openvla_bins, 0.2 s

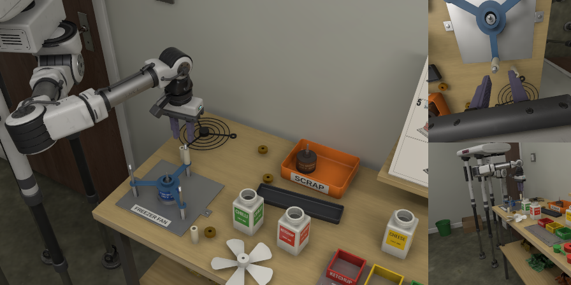R -82 -19 1361, 5 76 64, -91 -23 35, 32. Base. Camera 998, -5 -76 -64

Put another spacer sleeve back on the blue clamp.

123 124 152 125 80 87 74 128 128 128
